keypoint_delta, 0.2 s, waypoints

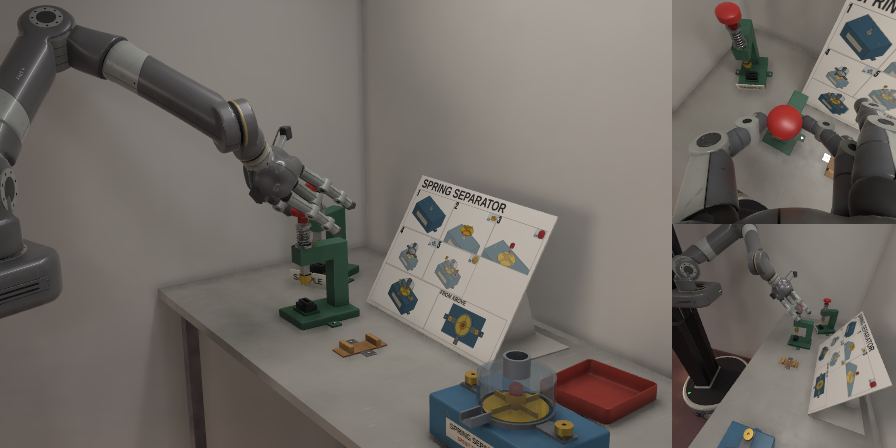R -85 470 1784, 39 72 57, 83 -1 -55, 43, tips 0 -34 176, 30 100 175, 0 33 178, -30 95 176. Base. Camera 1528, -1 27 96, 100 3 0

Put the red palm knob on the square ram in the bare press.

R501500500494502502502503498t500497500i500500500m500503500r500500499 B500500500
